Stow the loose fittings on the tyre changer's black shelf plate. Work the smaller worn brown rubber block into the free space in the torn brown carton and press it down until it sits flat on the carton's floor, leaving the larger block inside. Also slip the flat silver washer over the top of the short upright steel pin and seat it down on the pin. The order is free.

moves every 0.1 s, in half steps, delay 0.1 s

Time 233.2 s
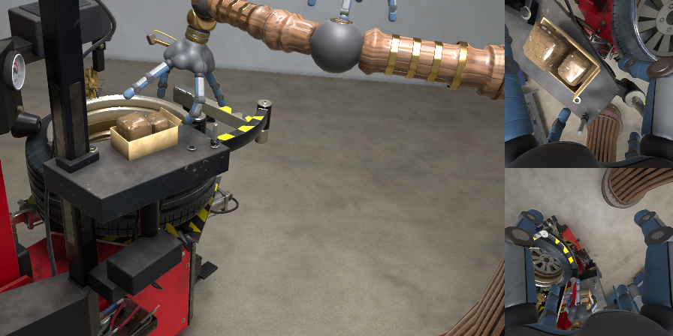C533 R581625646501600499466500406195t500390679i609500679m500609679r391500679e652570721 L470686605476596484444499583127t500578679i646500658m500432679r354500657e558610537

L537512487504502495500t500491500m500512500
L534512481503502495500t500489500m500512500
L530510475503502495500t500488500m500512499
L527508471503502495500t500488500m500512494
L521506466t500488500m500512490
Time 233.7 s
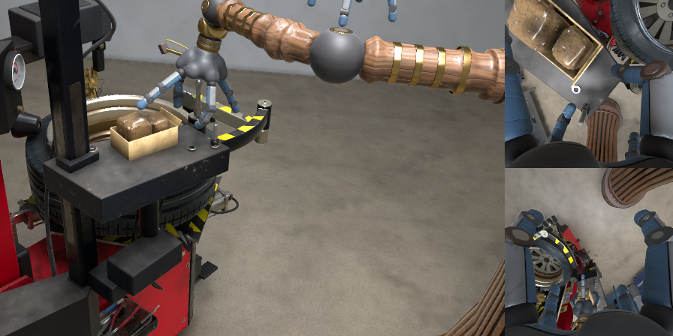C533 R581625646501600499466500406195t500390679i609500679m500609679r391500679e652570721 L479689601479597487445500584093t500562679i646500658m500450679r354500657e556611526

L515508465502500496500t500488500m500511487
L512512466t500488496m500512490
L510516469502502496500t500488490m500506494
L507520477t500489488m500504498
L506522483t500489489m500503499
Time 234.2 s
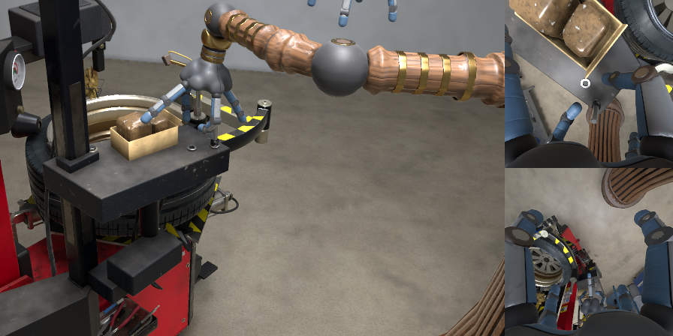C533 R581625645501600500466500406195t500390679i609500679m500609679r391500679e652570721 L483693592482598489446500584054t500542674i646500658m500468663r354500657e556612515

L505522489t500491496m500501499e501526503
L503520493t500501503i497500502m500504498r503500502
L504518495t500504501i500500499m500501500r499500500
L504514497t500500497i501500499m500501501
L504510500t500496496
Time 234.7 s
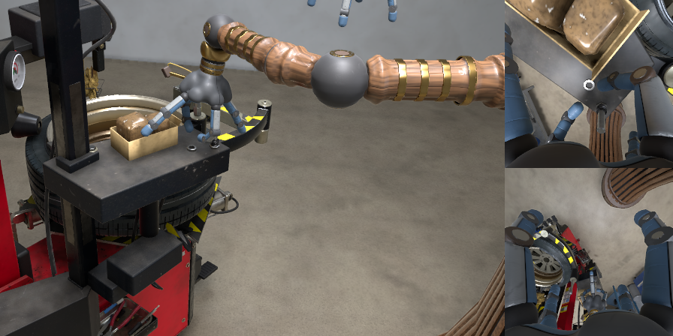C533 R581625645501600500466500406195t500390679i609500679m500609679r391500679e652570721 L484699589482598489447500585043t500534667i644500659m500472662r356500658e557616512

L504506500
L503502499t500497499
Lt500498500
hold
Lt500499500
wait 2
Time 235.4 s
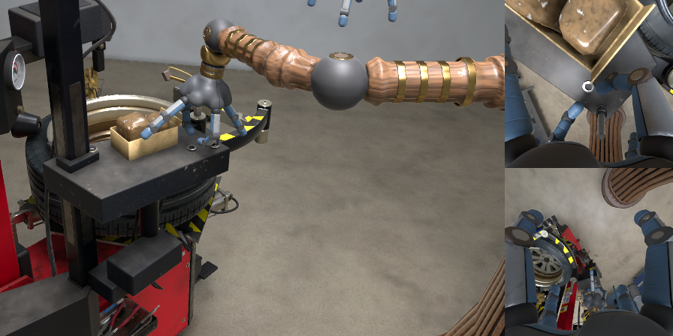C533 R581625645501600500466500406195t500390679i609500679m500609679r391500679e652570721 L484701589482598489447500585037t500528663i646500657m500472663r353500657e557617512

hold
L501496498
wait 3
L495512496
L491526491
L493530492
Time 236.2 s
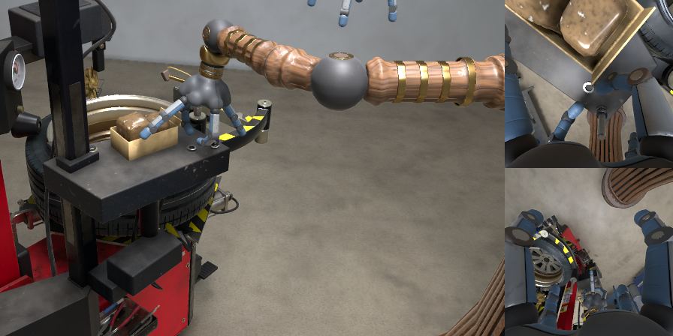C533 R581625645501600500466500406195t500390679i609500679m500609679r391500679e652570721 L483702589482598489447500585037t500528663i646500657m500472663r353500657e557618513

L499526497
L503520499
L503510499
L504504497
hold
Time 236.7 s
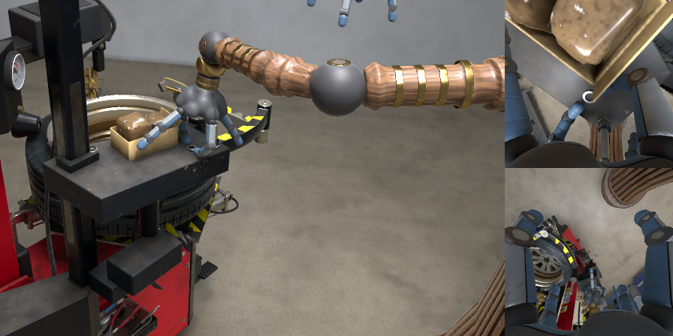C533 R581625645501600500466500406195t500390679i609500679m500609679r391500679e652570721 L481708588482598489447500585036t500528662i646500657m500472662r353500657e557621514

hold
Lm500499501
Lt500498501m500502501
Lt500496501m500504501
Lt500496501
Lt500496501m500504501
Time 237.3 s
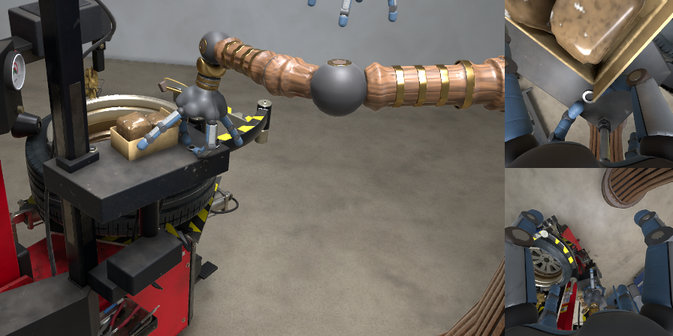C533 R581625645501600500466500406195t500390679i609500679m500609679r391500679e652570721 L481708588482598489447500585031t500525662i646500657m500475662r353500657e557621514

Lt500496501m499504501
Lt500496501m499504501
Lt500496501m499504501
Lt500500499i499500501m500501499r502500501
Lt500499498i494500505m500504497r507500506
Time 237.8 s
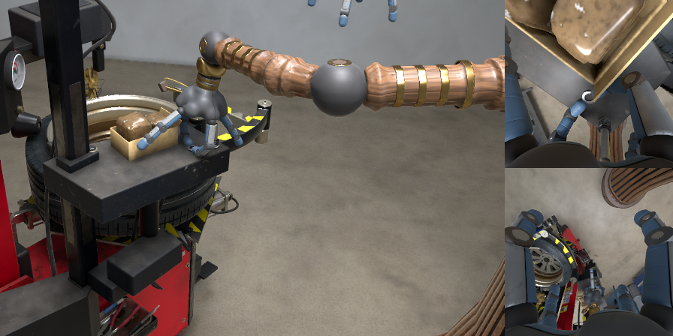C533 R582625645501600500466500406195t500390679i609500679m500609679r391500679e652570721 L481708588482598489447500585020t500519663i646500657m500480663r353500657e557621514

Li492500506r508500506
Lt500498499i492500506r508500506
Li492500506r508500506
Li492500505r508500505
Li492500505r508500505
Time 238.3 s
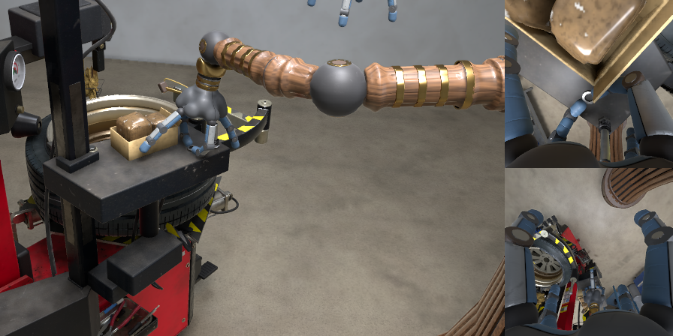C533 R581625645501600500466500406195t500390679i609500679m500609679r391500679e652570721 L481709588482598489447500585019t500519661i636500665m501480661r364500665e557621514

L503500499i493500505r507500505
L503496499
L503492499i494500504r506500504
L503484499i493500504r507500504
L504476497
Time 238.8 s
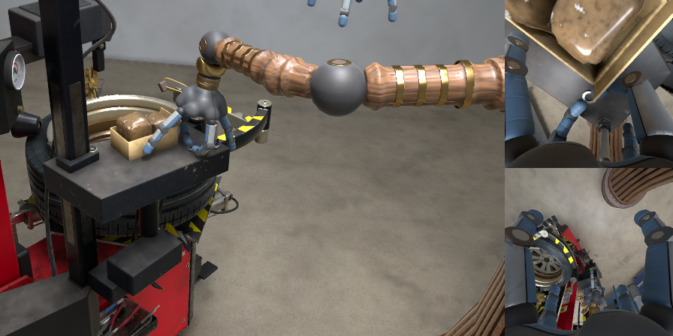C533 R581625645501600500466500406195t500390679i609500679m500609679r391500679e652570721 L481708588482598489447500585019t500519661i626500672m501481661r374500672e557621514

L507460499t500499500i499500500m500502500r501500500
L513446502i504500498m500501500r496500498
L527430509i507500496r493500496
L542422514i507500496m500502499r493500496
L561434521r495500497
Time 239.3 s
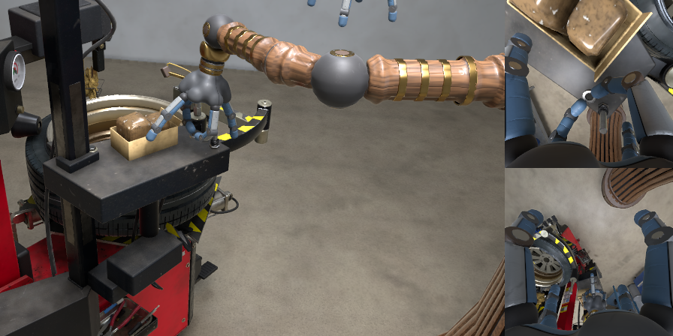C533 R581625645501600500466500406195t500390679i609500679m500609679r391500679e652570721 L484696589482598489447500585019t500519662i626500672m500481662r375500672e557614511

L570454525i503500498
L561474521t500498499
L544488515i499500501m500503499r501500500
L522496509t500497499i497500502m500503498r503500502
Lt500498499m500502498r502500501
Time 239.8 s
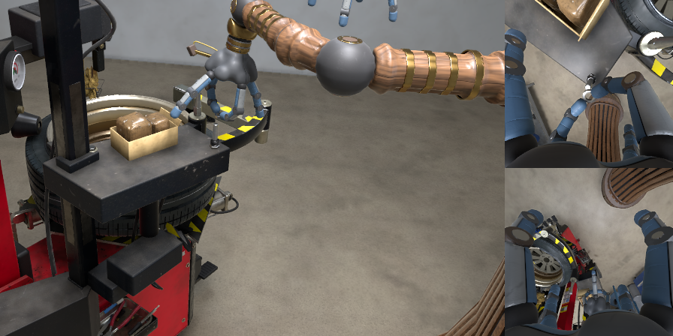C533 R582625646501600500466500406195t500390679i609500679m500609679r391500679e652570721 L499685594481598489447500585019t500519662i630500669m500481662r370500670e557607508

L503498499501500498500i500500499r499500500
Li502500499r498500499
L502498496i503500498r498500499
L493504492
L484512488
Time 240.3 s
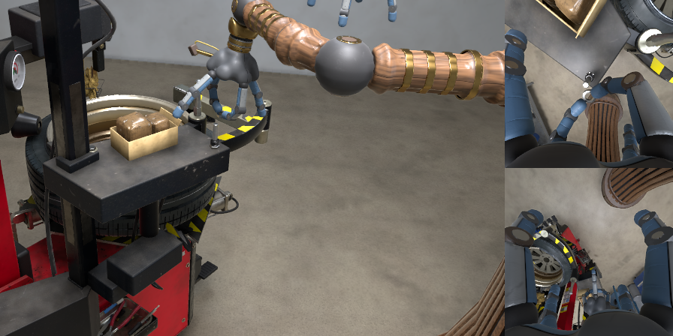C533 R581625645501600500466500406195t500390679i609500679m500609679r391500679e652570721 L499685595482598489447500585019t500519663i630500669m500481662r370500670e557607508

L485516490
L494514495i501500500m500502499r499500499
L499508497
hold
hold
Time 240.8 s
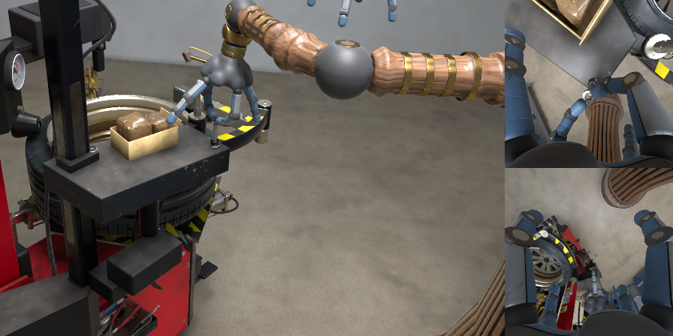C533 R581625645501600500466500406195t500390679i609500679m500609679r391500679e652570721 L496689593483598489447500585019t500519662i632500669m500481662r370500669e557609508

hold
L503500499
L503502499
L503504499
L503506499
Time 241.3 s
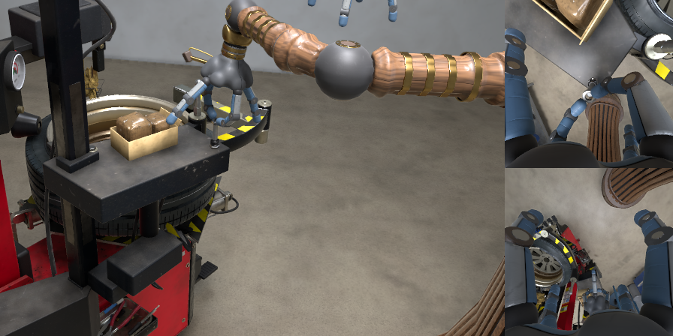C533 R581625645501600500466500406195t500390679i609500679m500609679r391500679e652570721 L496689593483598489447500585019t500519662i632500669m500481662r369500669e557610508

L503508499
L503510499
L503514499
L503518499
L503522499
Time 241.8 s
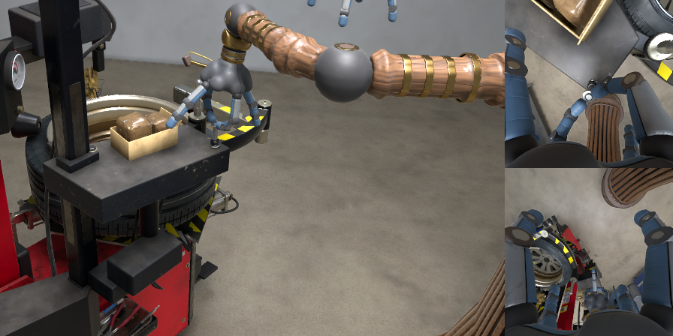C533 R581625645501600500466500406195t500390679i609500679m500609679r391500679e652570721 L496692593483598489447500585019t500519662i632500669m500481662r369500669e557611508

L504526500
L504526500
L503522499
L504516497
L504512497
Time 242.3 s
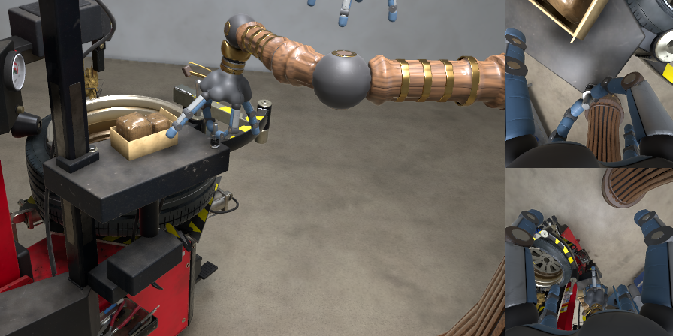C533 R581625645501600500466500406195t500390679i609500679m500609679r391500679e652570721 L496699593483598489447500585019t500519662i632500669m500481662r369500669e557615509

L503510499
L503506499
L504502500
hold
L503500499
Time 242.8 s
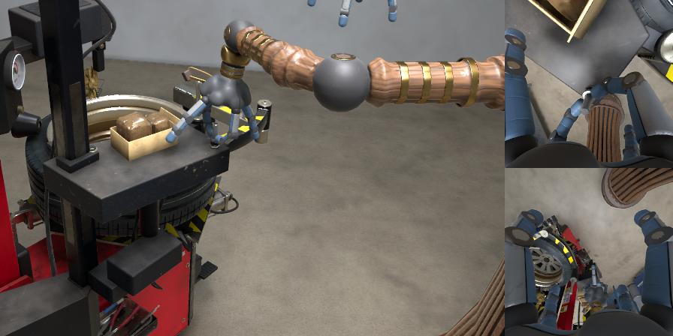C533 R581625645501600500466500406195t500390679i609500679m500609679r391500679e652570721 L496702593482598489447500585019t500519662i632500669m501481662r369500669e557616509

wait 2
Lt500499500m500501500
Lt500501500m500499500
hold
Lt500502500m500498500
Lt500503500m500497500
Lt500504500m500496500
Lt500504500i506500496r494500496
Li510500493r490500493
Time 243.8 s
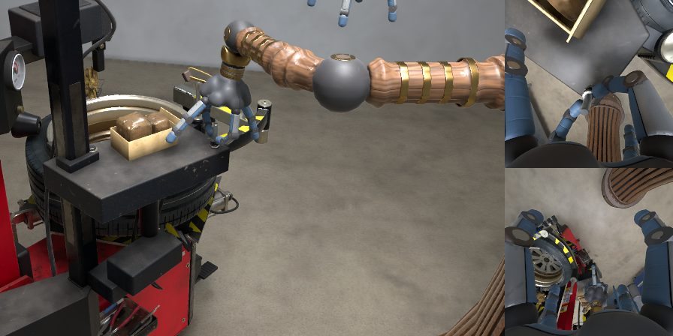C533 R581625645501600500466500406195t500390679i609500679m500609679r391500679e652570721 L496702593483598489447500585025t500522662i632500669m501477662r369500669e557616509

L503488499i510500492r489500492
L503476499i508500493m499499501r492500493
L503460499t500500501r495500495
L503442499t500502501m500498501r496500497e498482508
L511426496t500507500i502500498m500493500
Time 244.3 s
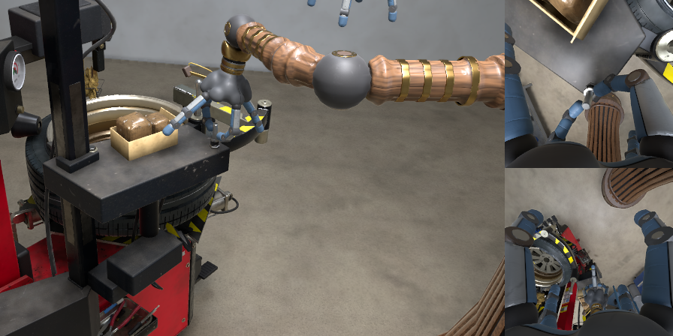C533 R581625645501600500466500406195t500390679i609500679m500609679r391500679e652570721 L496698593482598489447500585030t500525662i644500659m500475663r357500659e557614508

L522420491t500511503m500488505
L545434480t500514511m500484512
L570456470t500515515m500485513
L579474465t500516510m500482510
L574482467t500516504m500482505
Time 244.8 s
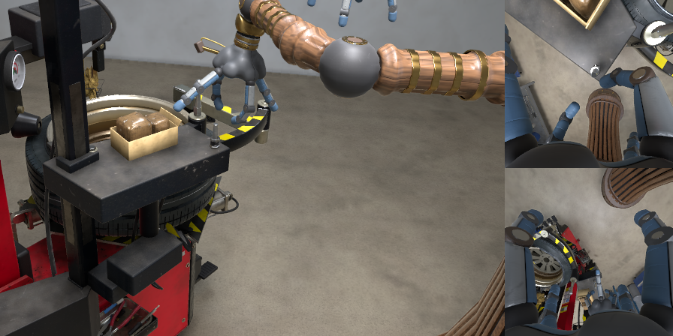C533 R581625646501600499466500406195t500390679i609500679m500609679r391500679e652570721 L505680589482598489447499585064t500542674i646500657m500458674r354500658e558604500

L559486475t500517501m500481502
L544490483t500517500m500482500
L524494492t500517500m500484500
L510498498
hold
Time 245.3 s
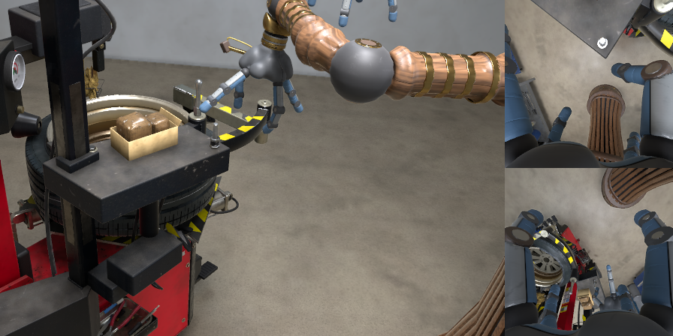C533 R581625645501600500466500406195t500390679i609500679m500609679r391500679e652570721 L519677583482598489447499585118t500569679i646500657m500431679r354500658e561602490

hold
hold
hold
hold
hold
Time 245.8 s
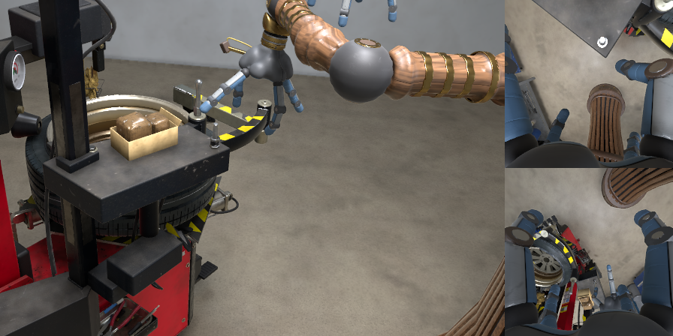C533 R581625645501600500466500406195t500390679i609500679m500609679r391500679e652570721 L519677583482598489447500585129t500574679i646500657m500426679r354500658e561602490

hold
hold
hold
hold
hold
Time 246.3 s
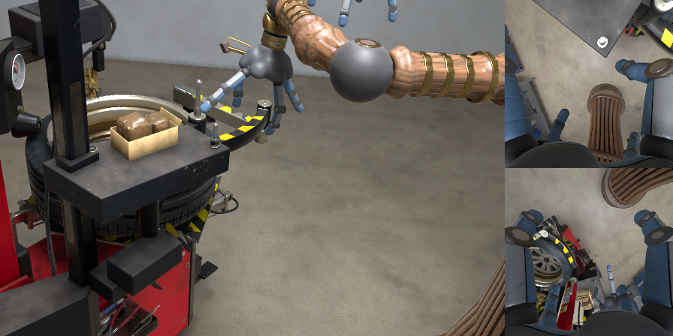C533 R581625645501600500466500406195t500390679i609500679m500609679r391500679e652570721 L519677583483598489447500585129t500574679i646500657m500426679r354500658e561602490

done
